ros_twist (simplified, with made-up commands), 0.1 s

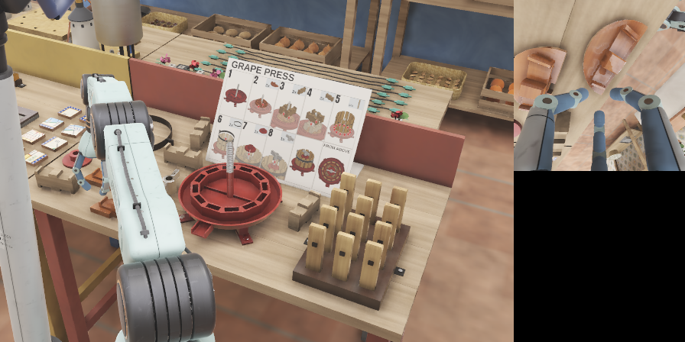R 422 507 72, -21 0 -98, -98 0 21, 37, tips 0 -27 146, 23 13 147, -23 13 147. Base. Camera -462 -339 946, 74 34 -58, 43 -90 2

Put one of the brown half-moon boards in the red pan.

twist: {linear: {x: 0.004, y: -0.051, z: 0.070}, angular: {x: 0.00, y: 0.00, z: 0.00}}
gripper: {position: 0.038}
thumb: {thumb_x: 0.000, thumb_y: 0.000, thumb_z: 0.000}
index: {index_x: 0.000, index_y: 0.000, index_z: 0.000}
middle: {middle_x: 0.000, middle_y: 0.000, middle_z: 0.000}
cmd_vel: {linear: {x: 0.000, y: 0.000}, angular: {z: 0.00}}
